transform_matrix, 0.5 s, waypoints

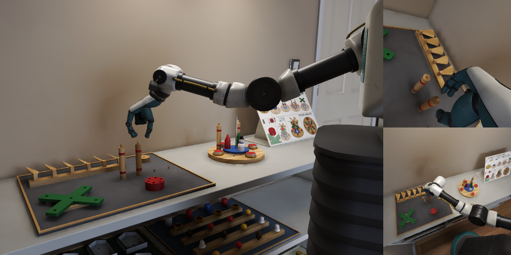R 718 -92 974, 0 3 -100, 99 15 1, 32, tips 15 23 124, 24 70 125, 6 70 125, -10 41 66, -21 39 60. Base. Camera 127 765 1205, 41 -89 -20, -91 -42 0
matrix: -0.145 0.989 0.003 0.718 0.989 0.145 0.025 -0.092 0.025 0.006 -1.000 0.974; gripper: 0.032; thumb: 0.015 0.023 0.124; index: 0.024 0.070 0.125; middle: 0.006 0.070 0.125; ring: -0.010 0.041 0.066; little: -0.021 0.039 0.060
base: 0.000 0.000 0.000

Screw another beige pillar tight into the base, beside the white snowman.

matrix: -0.166 0.986 -0.001 0.724 0.986 0.166 0.005 -0.085 0.005 0.000 -1.000 0.971; gripper: 0.031; thumb: 0.014 0.024 0.124; index: 0.023 0.071 0.125; middle: 0.007 0.070 0.125; ring: -0.010 0.041 0.067
base: 0.000 0.000 0.001
